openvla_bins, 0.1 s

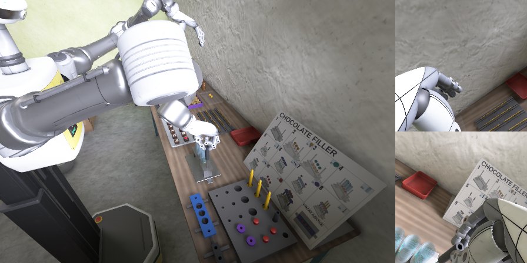R 38 61 776, 9 78 62, 97 -20 12, 6, tips 16 38 134, 26 60 135, 7 60 135, -11 46 60. L -38 -413 927, 4 80 60, -94 23 -25, 104, tips 9 10 133, 25 -112 135, 6 -113 135, -11 -113 131. Base. Camera 697, -4 -80 -60

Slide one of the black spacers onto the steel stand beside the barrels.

129 137 134 128 128 128 0 128 128 128 128 128 128 128 128 128 128 128 128 128 128 128 128 128 128 255 128 128 128 128 128 128 128 128 128 128 128 128 128 128 128
